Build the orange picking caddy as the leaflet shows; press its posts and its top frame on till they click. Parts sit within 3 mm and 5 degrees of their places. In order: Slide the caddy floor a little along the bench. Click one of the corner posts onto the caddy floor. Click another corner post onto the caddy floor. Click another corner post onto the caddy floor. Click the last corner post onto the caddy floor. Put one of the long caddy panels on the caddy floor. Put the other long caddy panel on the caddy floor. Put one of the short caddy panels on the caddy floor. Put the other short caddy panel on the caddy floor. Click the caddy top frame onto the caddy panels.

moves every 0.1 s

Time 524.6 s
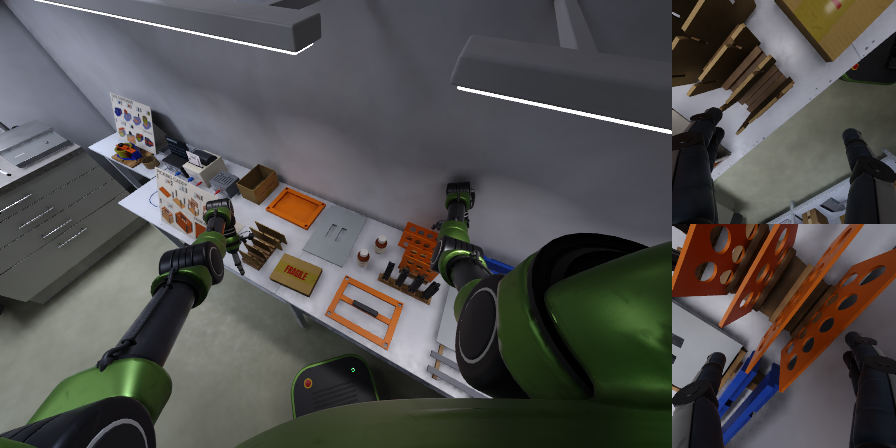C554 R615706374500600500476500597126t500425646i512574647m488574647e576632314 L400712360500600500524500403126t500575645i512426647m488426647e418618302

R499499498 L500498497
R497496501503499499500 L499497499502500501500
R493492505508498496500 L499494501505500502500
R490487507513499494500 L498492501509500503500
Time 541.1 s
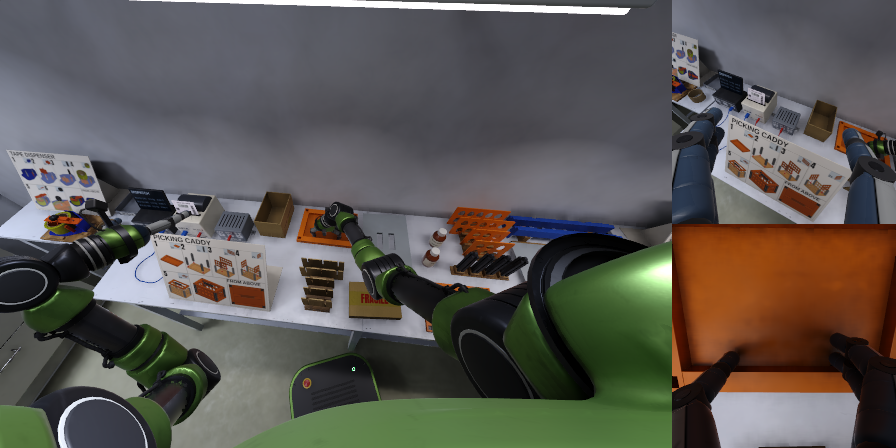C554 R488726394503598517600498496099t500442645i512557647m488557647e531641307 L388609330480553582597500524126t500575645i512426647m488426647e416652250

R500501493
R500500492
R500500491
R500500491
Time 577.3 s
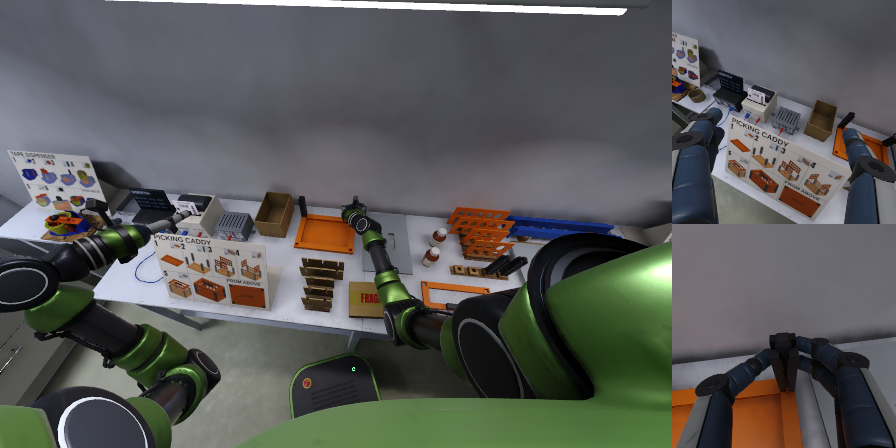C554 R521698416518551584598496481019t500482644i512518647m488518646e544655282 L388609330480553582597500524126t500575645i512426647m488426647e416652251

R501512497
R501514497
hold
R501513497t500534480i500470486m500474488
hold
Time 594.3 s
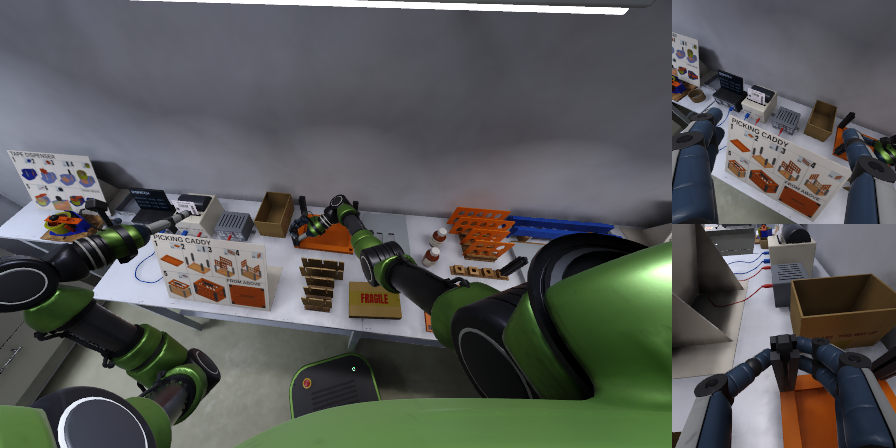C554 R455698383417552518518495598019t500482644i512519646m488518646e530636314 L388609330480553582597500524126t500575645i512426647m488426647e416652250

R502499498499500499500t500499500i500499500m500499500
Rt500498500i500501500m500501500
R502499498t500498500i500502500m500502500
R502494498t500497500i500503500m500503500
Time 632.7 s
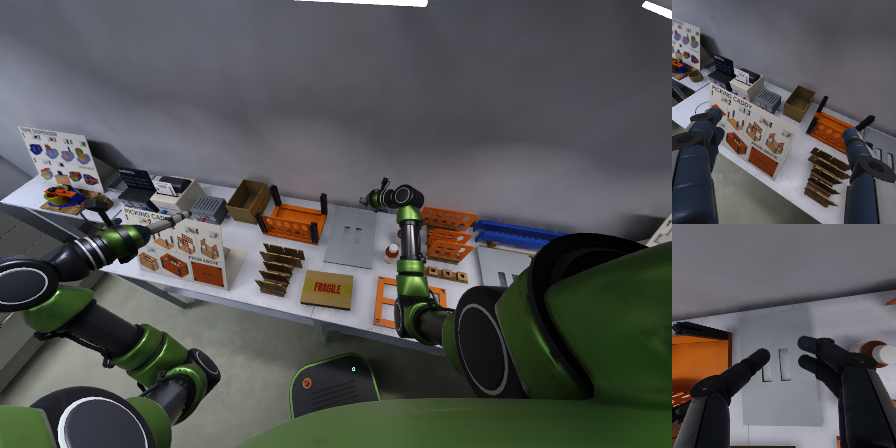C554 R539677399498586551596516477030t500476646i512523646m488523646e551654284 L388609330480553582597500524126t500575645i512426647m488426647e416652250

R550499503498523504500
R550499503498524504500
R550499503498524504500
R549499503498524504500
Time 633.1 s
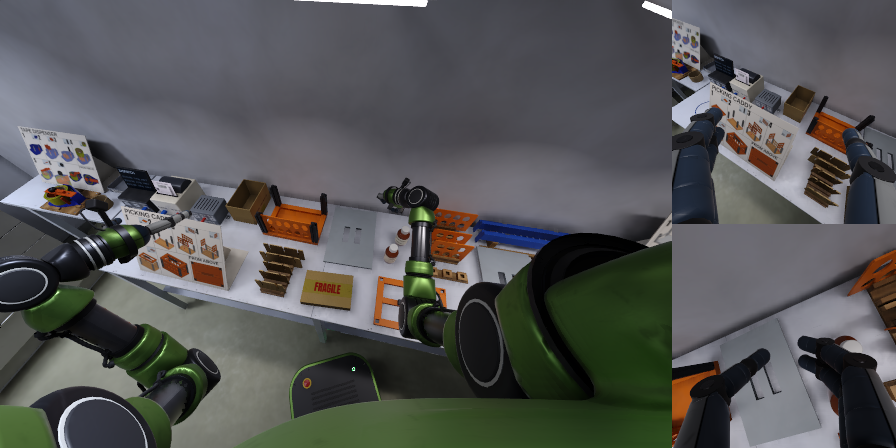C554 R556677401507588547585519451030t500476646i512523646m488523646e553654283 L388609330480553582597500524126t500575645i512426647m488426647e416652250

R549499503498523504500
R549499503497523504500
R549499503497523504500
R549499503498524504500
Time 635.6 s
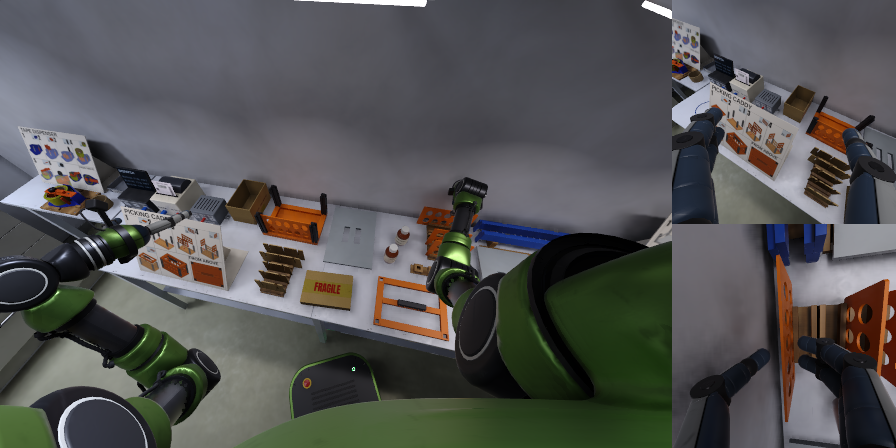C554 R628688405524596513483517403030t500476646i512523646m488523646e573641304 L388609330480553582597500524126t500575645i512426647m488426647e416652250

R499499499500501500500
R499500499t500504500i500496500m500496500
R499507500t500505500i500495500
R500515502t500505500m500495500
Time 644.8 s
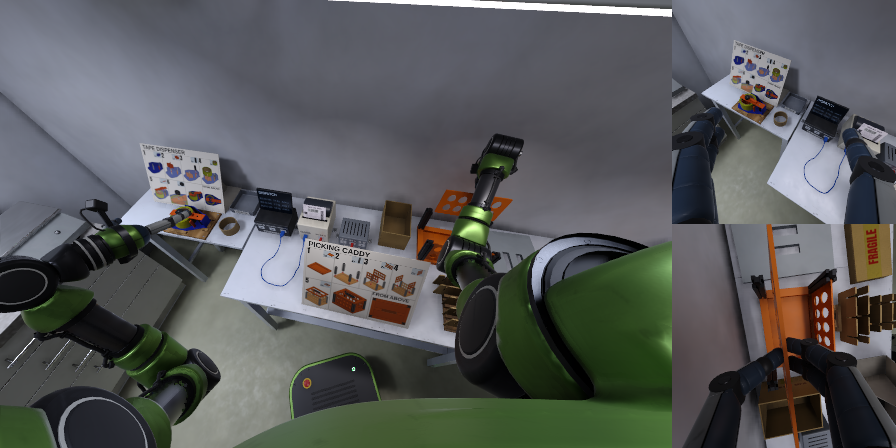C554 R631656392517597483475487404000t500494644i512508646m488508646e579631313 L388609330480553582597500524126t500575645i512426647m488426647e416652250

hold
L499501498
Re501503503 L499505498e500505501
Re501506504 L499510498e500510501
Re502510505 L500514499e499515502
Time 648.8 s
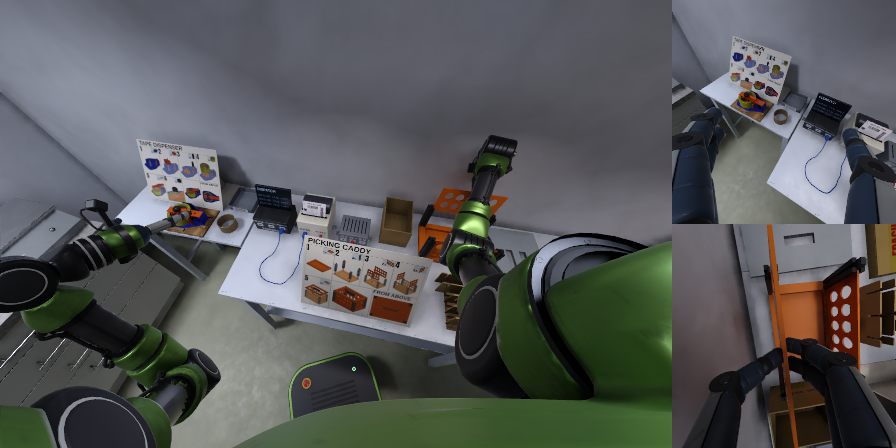C554 R633660399517597484475489404000t500493644i512507646m488507646e581628317 L388609330480553582597500524126t500575645i512426647m488426647e416652250

R500522499
R499536498
R499544498
R499547499
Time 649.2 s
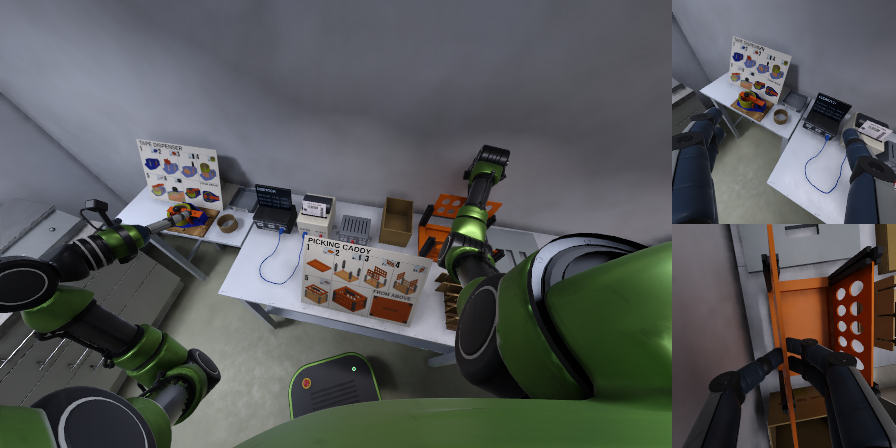C554 R633671399517597484475489404000t500493644i512507646m488507646e580630315 L388609330480553582597500524126t500575645i512426647m488426647e416652250

R499546499
R499540498
R499531498
R500521498
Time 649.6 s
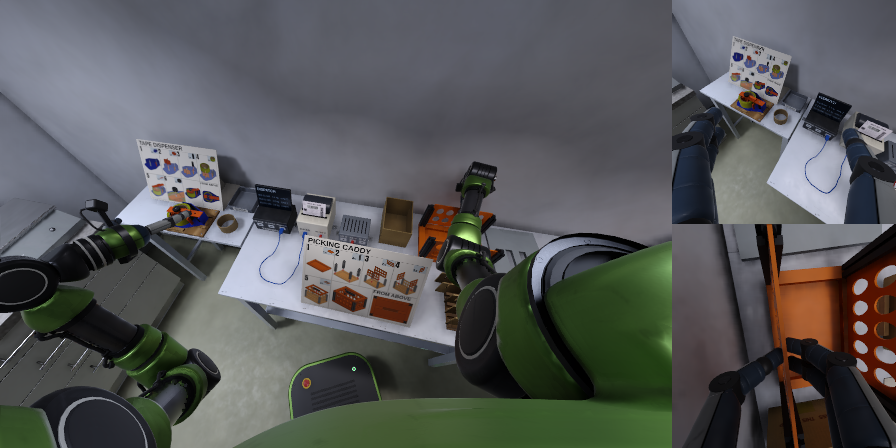C554 R633686399517597484475489404000t500493644i512507646m488507646e579631314 L388609330480553582597500524126t500575645i512426647m488426647e416652250

R500513499
R500508499
R499505499
hold
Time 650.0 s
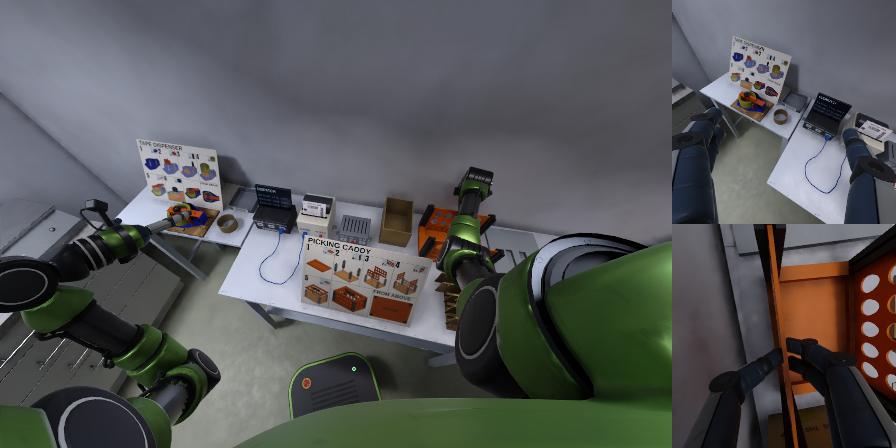C554 R633690399517597484475489404000t500493644i512507646m488508646e579631314 L388609330480553582597500524126t500575645i512426647m488426647e416652250

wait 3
Rt500514494i500484492m500484492
Rt500499500i500499500m500499500
Rt500498500i500501500m500501500
R500498498t500497500i500502500m500502500
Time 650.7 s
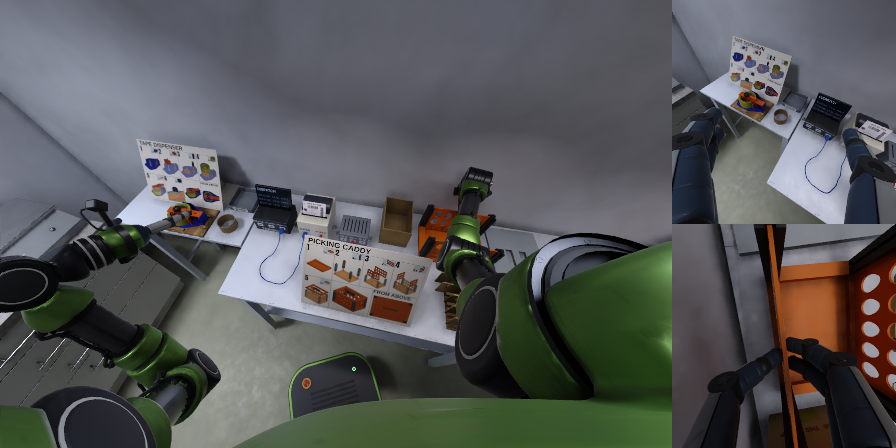C554 R633690399518597485475489404001t500491645i512509646m488509647e579631314 L388609330480553582597500524126t500575645i512426647m488426647e416652250

R500490498t500497499i500503499m500503499
R500480499t500492500i500508500m500508500
R500466499t500487501i500513500m500513500
R501458495500500499500
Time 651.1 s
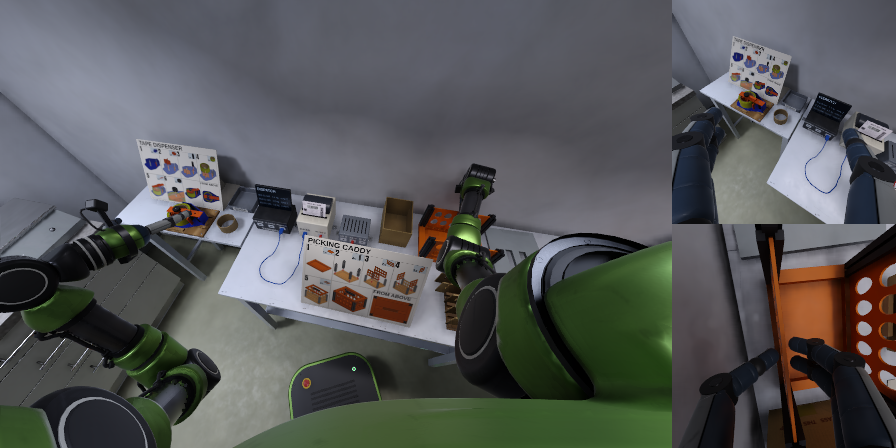C554 R633685399517597484475489404015t500483645i512516646m488516646e579631314 L388609330480553582597500524126t500575645i512426647m488426647e416652250

R505457482499500496500
R511463466497500492500t500497500
R516476450495500488500
R520488441494500486500t500499500
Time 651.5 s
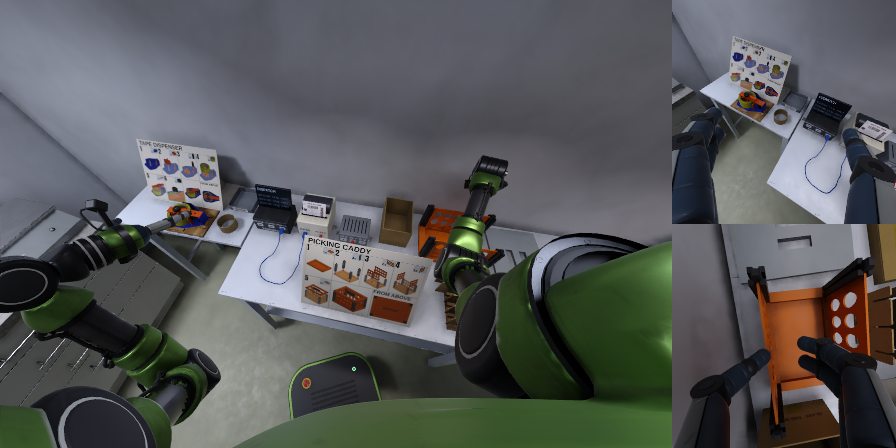C554 R636672390525595483474489404029t500476645i512523646m488523646e578636308 L388609330480553582597500524126t500575645i512426647m488426647e416652250

R521497438494501485500
R520500439494501485500
R518500446495501486500
R515500454495500488500
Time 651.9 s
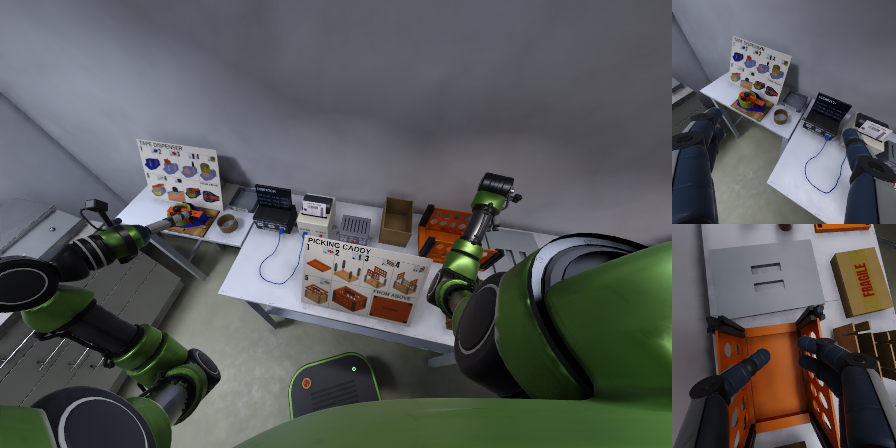C554 R644671369541588477472488405030t500476645i512523646m488523646e573646295 L388609330480553582597500524126t500575645i512426647m488426647e416652250

R512500465496500491500
R509500474497500494500
R505500484498500496500
hold
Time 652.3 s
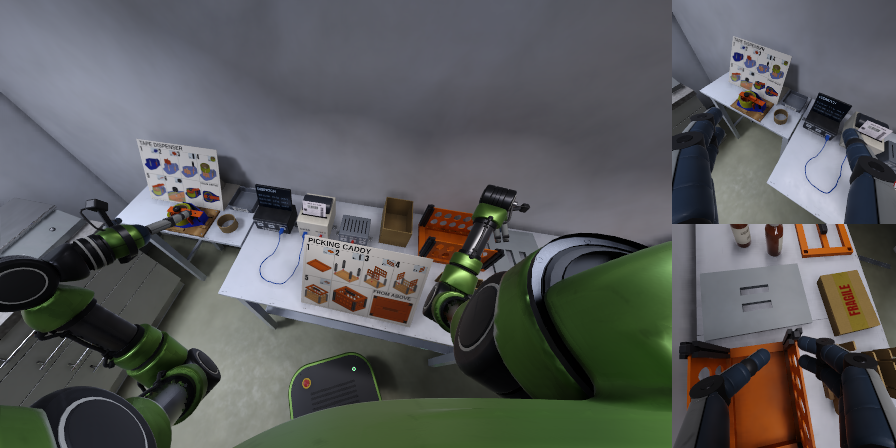C554 R648671359549583474471487405030t500476645i512523646m488523646e570649289 L388609330480553582597500524126t500575645i512426647m488426647e416652250

hold
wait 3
R500499499
R500499500
hold
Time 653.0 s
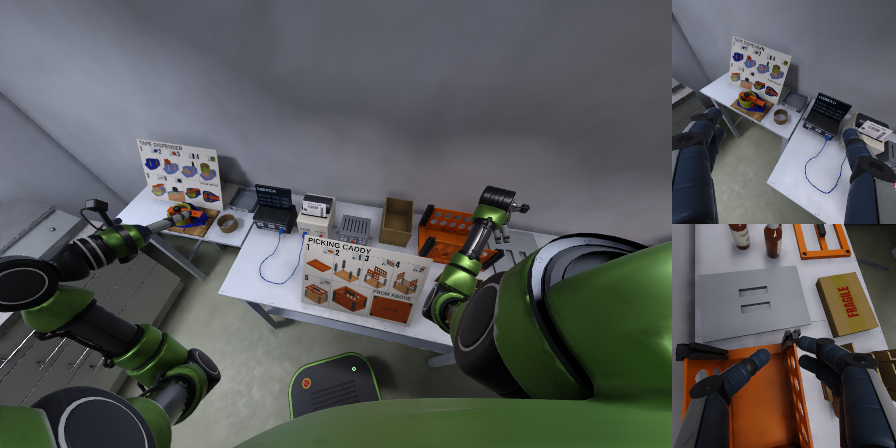C554 R648671359549583473471487405030t500476645i512523646m488523646e570650288 L388609330480553582597500524126t500575645i512426647m488426647e416652250

hold
hold
hold
B498497500
B496491500
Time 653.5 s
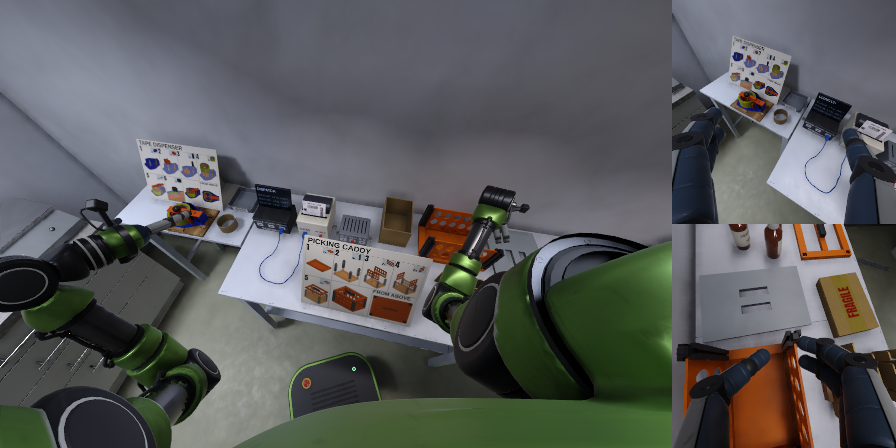C554 R648671359549583473471487405030t500476645i512523646m488523646e571650288 L388609330480553582597500524126t500575645i512426647m488426647e416652250

B492483500
B489477500
B486470501
B483464501
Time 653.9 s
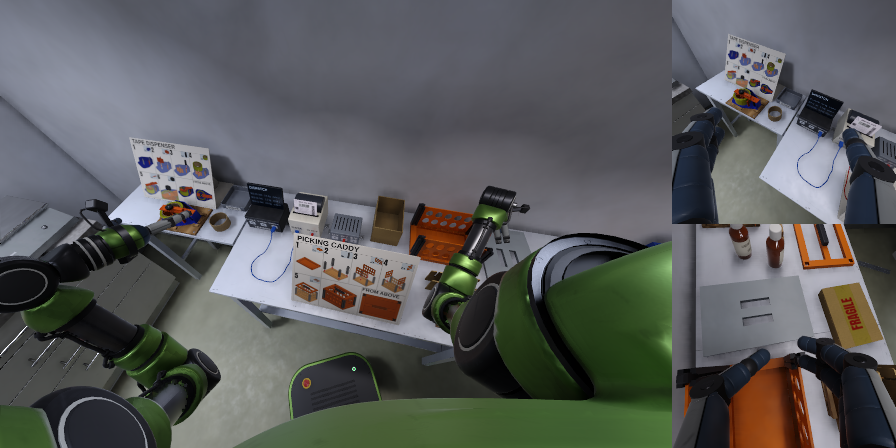C554 R648671359550583473471487405030t500476645i512523646m488523646e569650289 L388609330480553582597500524126t500575645i512426647m488426647e415652251

B480459501
B478454500
B476449500
B474445501
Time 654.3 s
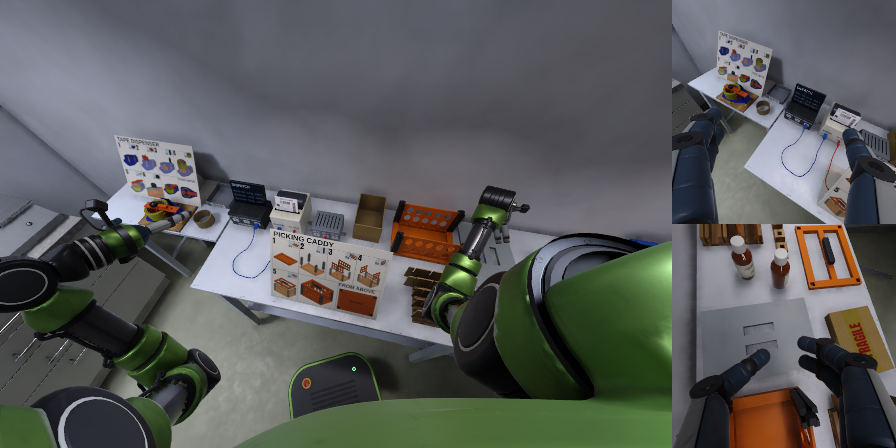C554 R648671359550583473471487405030t500476645i512523646m488523646e568650289 L388609330480553582597500524126t500575645i512426647m488426647e414652251

B472441501
B470438501
B469436501
B469435501
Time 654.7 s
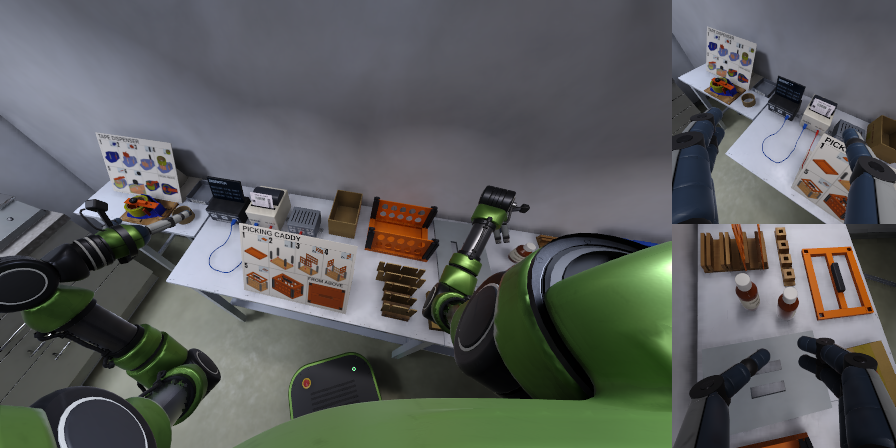C554 R648671359549583473471487405030t500476645i512523646m488523646e566650289 L388609330480553582597500524126t500575645i512426647m488426647e412652251

B468433501
B468433501
B468434501
B469435500
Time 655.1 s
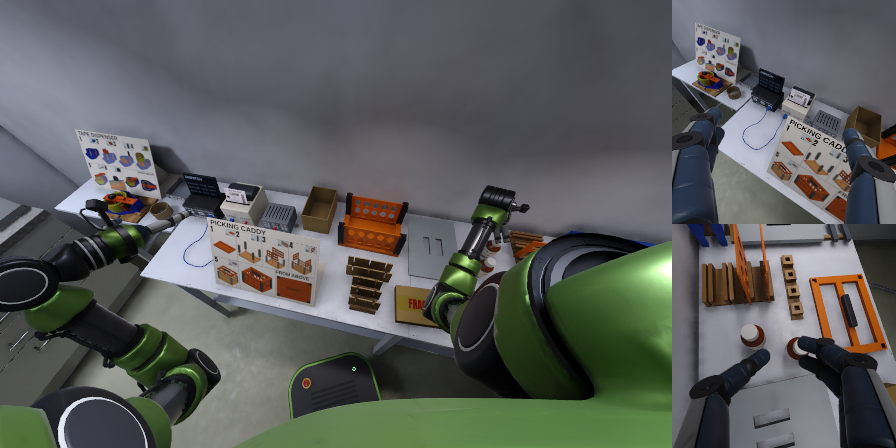C554 R647672359549583473471487405030t500476645i512523646m488523646e566650289 L388609330480553582597500524126t500575645i512426647m488426647e412652251

B470437500
B471440501
B473443501
B475447501
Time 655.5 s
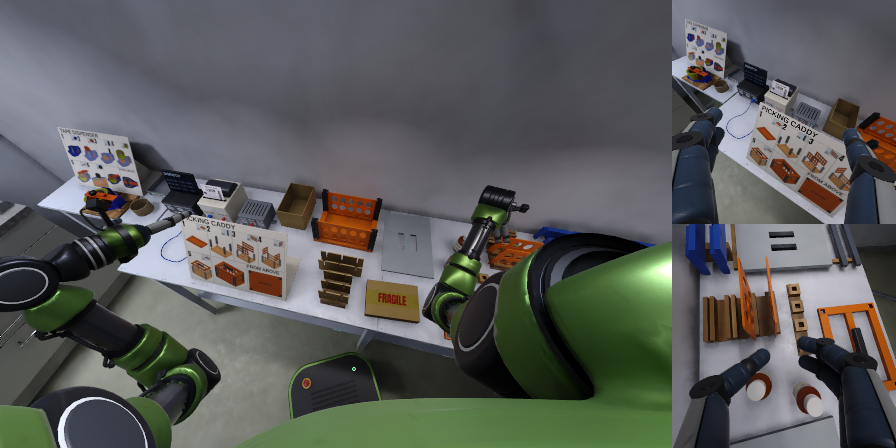C554 R647672360549583473471487405030t500476645i512523646m488523646e566650289 L388609330480553582597500524126t500575645i512426647m488426647e412652251

B477451501
B479456501
B482462500
B484468500
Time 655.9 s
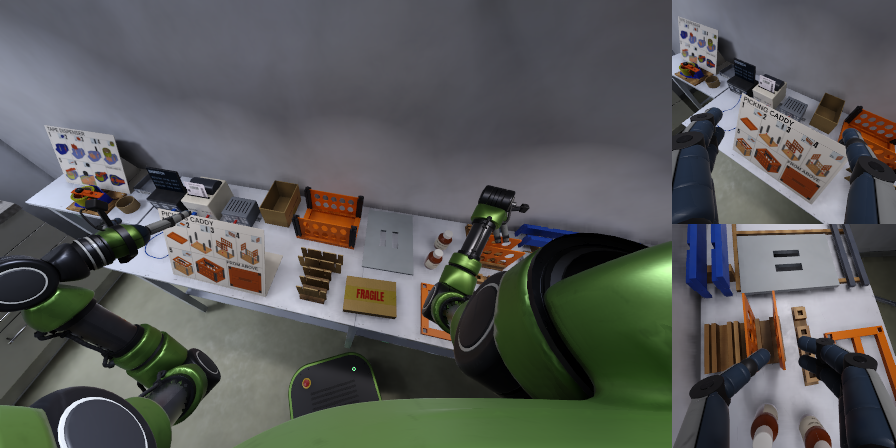C554 R647672360549583473471487405030t500476645i512523646m488523646e567650289 L387609330480553582597500524126t500575645i512426647m488426647e413652251

B487474500
B491481500
B494488500
B497494500
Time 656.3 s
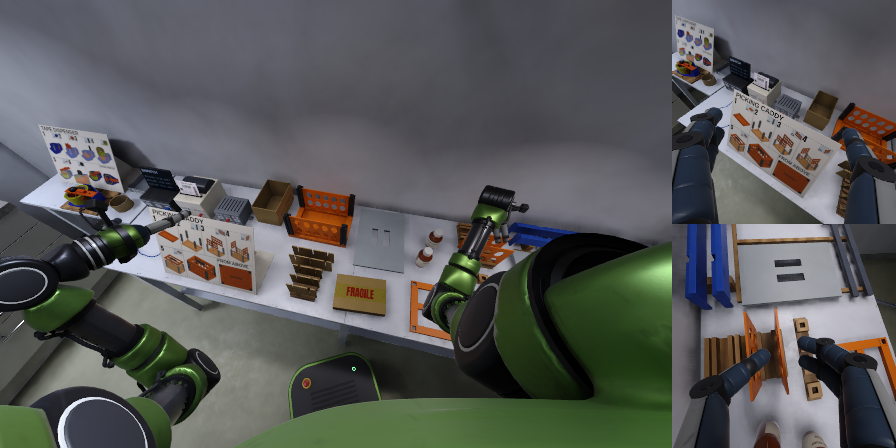C554 R647672360549583473471487405030t500476645i512523646m488523646e568650289 L387609330480553582597500524126t500575645i512426647m488426647e414652251

hold
hold
hold
hold
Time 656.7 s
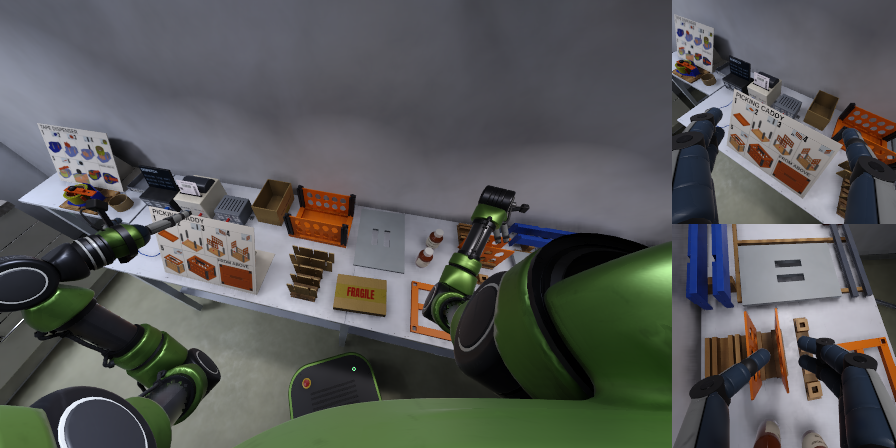C554 R648671359549583473471487405030t500476645i512523646m488523646e571650288 L388609330480553582597500524126t500575645i512426647m488426647e416652250

hold
R503511496500501500500
R504521494
R503527494500501500500
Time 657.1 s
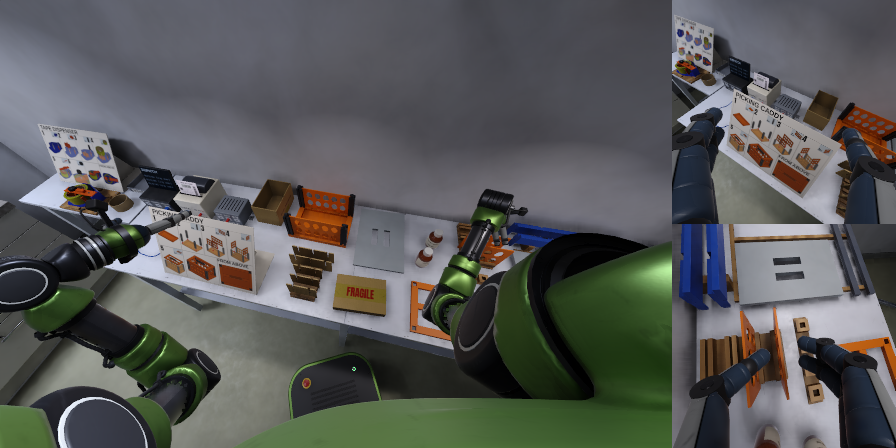C554 R648676358549583472470486406030t500476645i512523646m488523646e570650288 L388609330480553582597500524126t500575645i512426647m488426647e416652250

R502524496
R500518498
R500513498
R500508499
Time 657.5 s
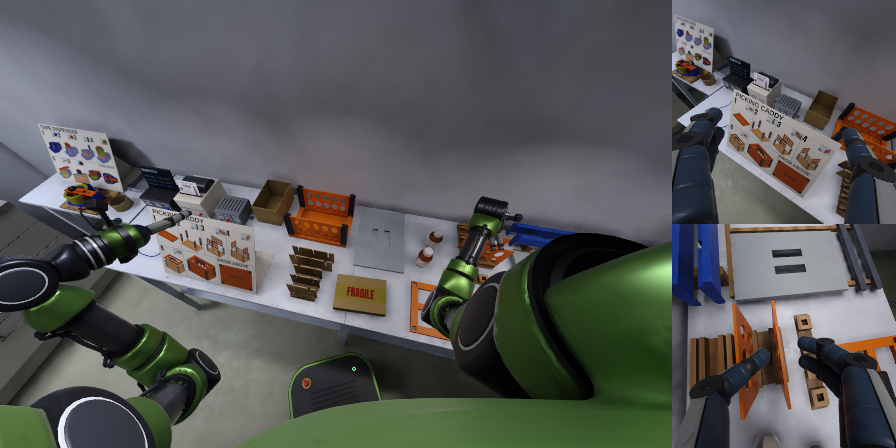C554 R649682358549583472470486406030t500476645i512523646m488523646e569651286 L388609330480553582597500524126t500575645i512426647m488426647e416652250

R500505499
hold
hold
hold
R500508499t500504500i500497500m500497500
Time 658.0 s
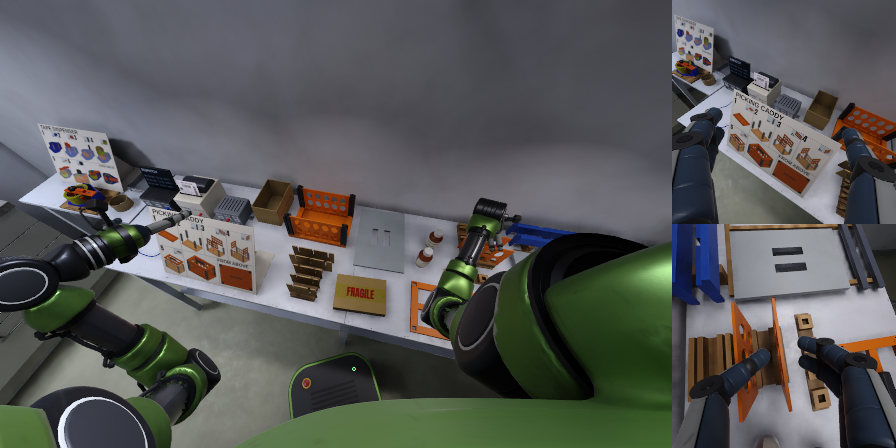C554 R649683358549583473470487406030t500476645i512523646m488523646e569651286 L388609330480553582597500524126t500575645i512426647m488426647e416652250

R500516499501501500500i500496500m500496500
R500523498t500504500m500496500
R500522499t500504500i500496500m500496500
R500519499t500504500i500496500m500496500
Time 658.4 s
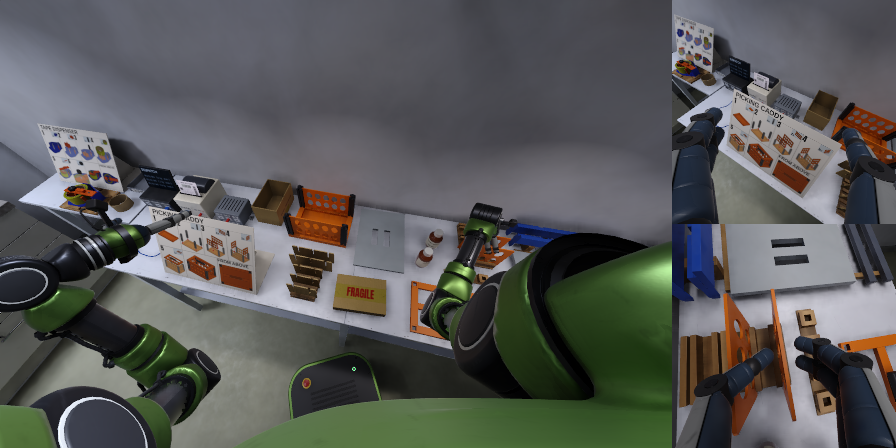C554 R649690358549583473469487406021t500481645i512519646m488519646e568651285 L388609330480553582597500524126t500575645i512426647m488426647e416652250

R500513499t500504500i500496500m500496500
R500508498t500504500i500496500m500496500
Rt500504500i500496500m500496500
Rt500504500i500496500m500496500
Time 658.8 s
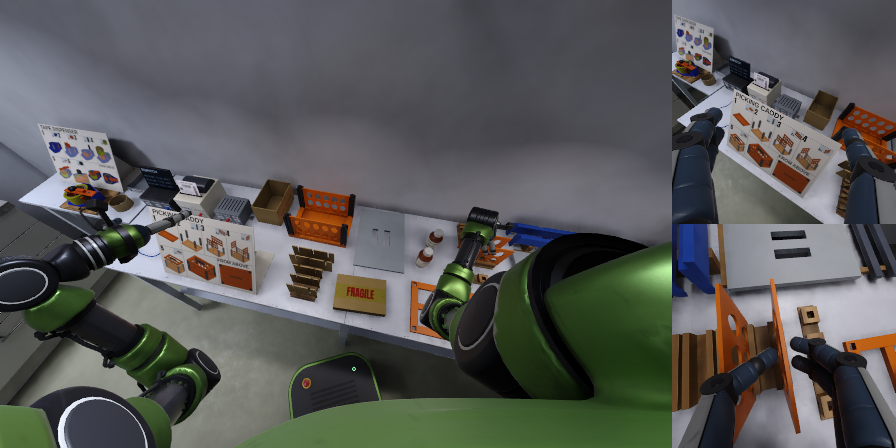C554 R649694358549583473469487406012t500485645i512515646m488514646e568651285 L388609330480553582597500524126t500575645i512426647m488426647e416652250

R500499499t500504500i500496500m500496500
Rt500504500i500496500m500496500
Rt500504500i500496500m500496500
Rt500504500i500496500m500496500
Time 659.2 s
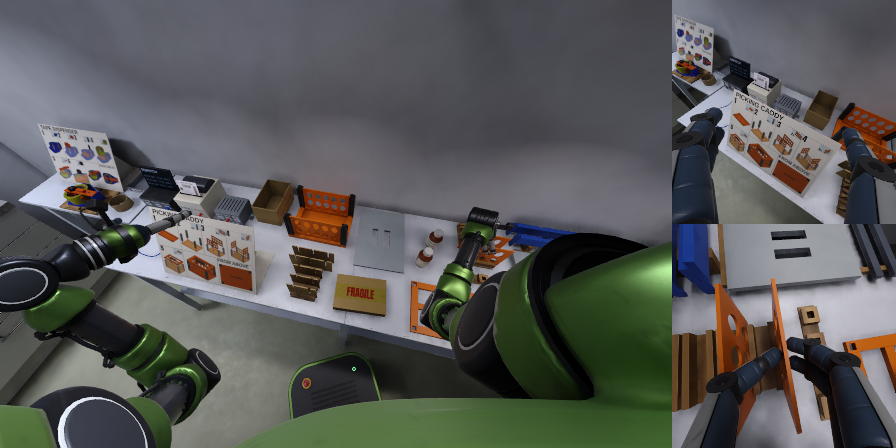C554 R649694358549583473469487406003t500490645i512510646m488510646e568651285 L388609330480553582597500524126t500575645i512426647m488426647e416652250

Rt500502500i500496500m500495500
R500498499t500506497i500496498m500496498
R500496499t500519489i500486493m500486493
R500488499t500530480i500477487m500477487
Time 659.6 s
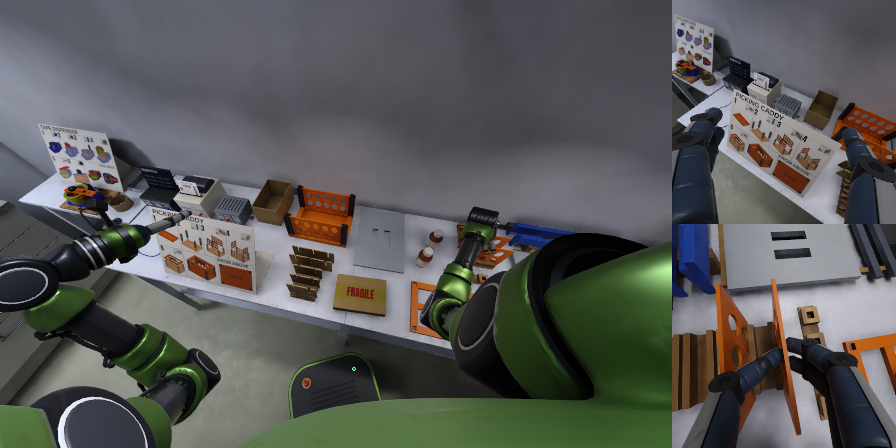C554 R649693358549583473469487406000t500493644i512508646m488508646e568651285 L388609330480553582597500524126t500575645i512426647m488426647e416652250

R500479499t500532477i500474485m500474485
R500467499t500531479m500474485
R499458499t500530479
R499447499
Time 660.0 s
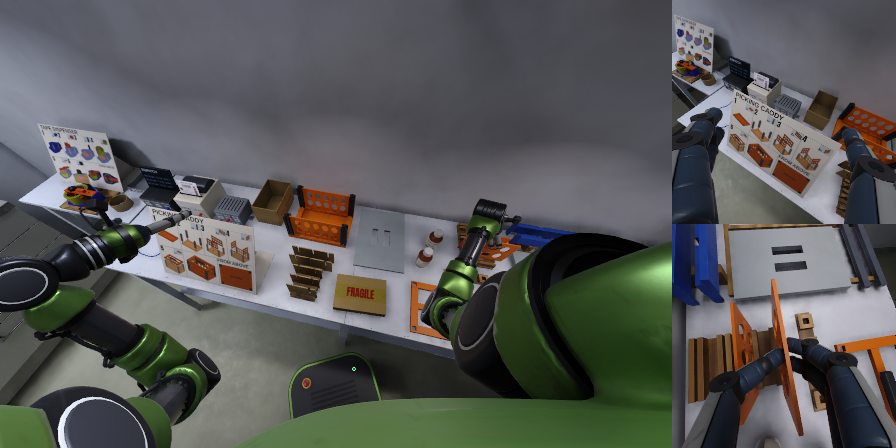C554 R649682358549583473469487406000t500494643i512508646m488508646e569651286 L388609330480553582597500524126t500575645i512426647m488426647e416652250

R499439499
R496434500500499500500
R490434501500498500500
R475443505500494500500
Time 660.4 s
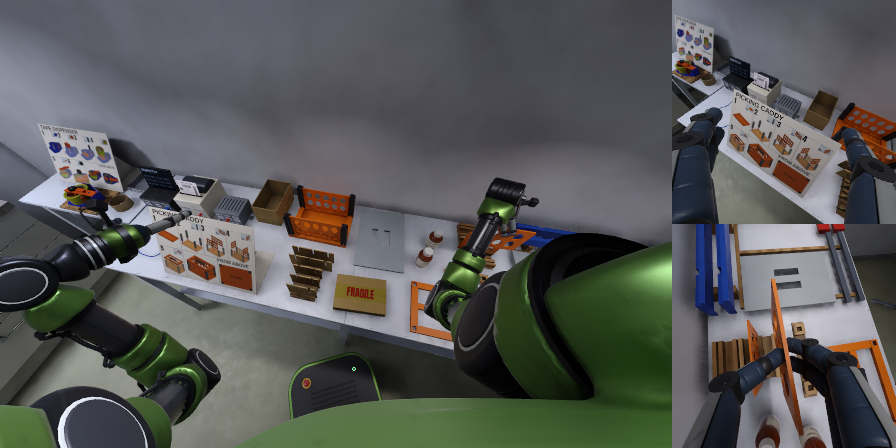C554 R647660358550583474471488405000t500494643i512508646m488508646e571649290 L388609330480553582597500524126t500575645i512426647m488426647e416652250

R459456509499491500500
R445473513499488500500
R437486515499487500500
R434495516500486500500
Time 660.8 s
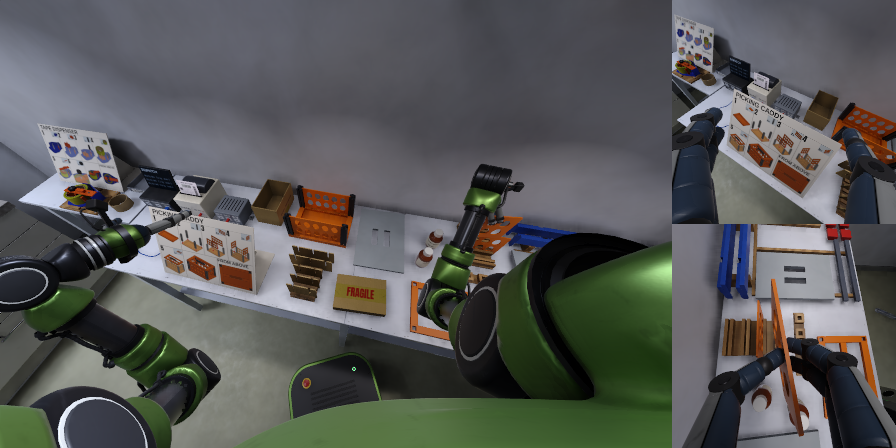C554 R628651364553583481485487402000t500494643i512508646m488508646e567649292 L388609330480553582597500524126t500575645i512426647m488426647e416652250

R433499516500485501500t500529480m500474484
R434500515500485501500
R434500515500485501500
R434499516500485500500
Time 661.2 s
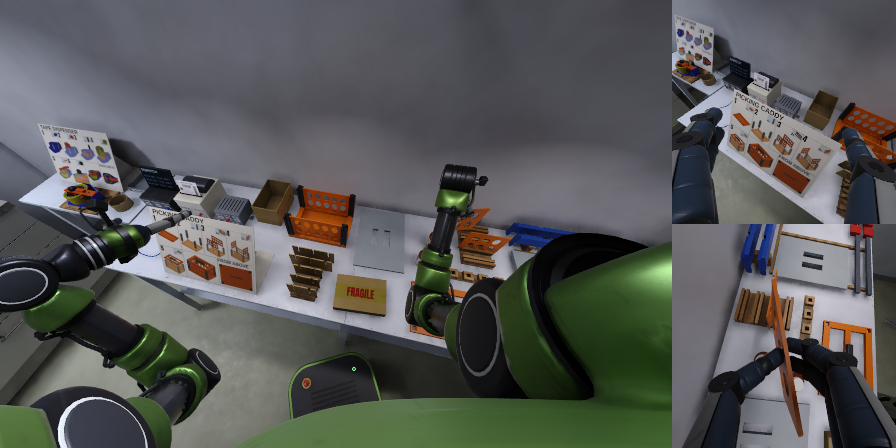C554 R605651370555583491503487401000t500494643i512508646m488508646e558652289 L388609330480553582597500524126t500575645i512426647m488426647e416652250

R433499516500485500500
R434499516500485500500
R434499516500485501500
R434499516500485501500t500529481i500473485m500474485
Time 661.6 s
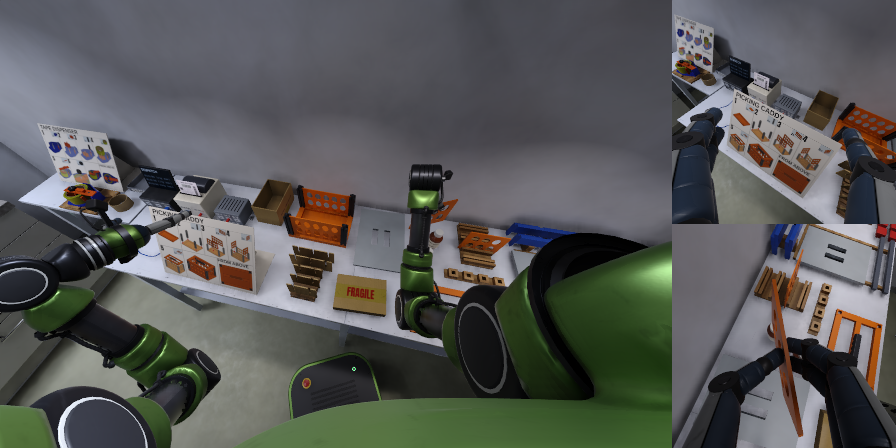C554 R582651376556583501521487403000t500494643i512508646m488508646e551652288 L388609330480553582597500524126t500575645i512426647m488426647e416652250

R434499516500485501500
R435499516500485501500
R435499516500486500500
R435499516500485500500
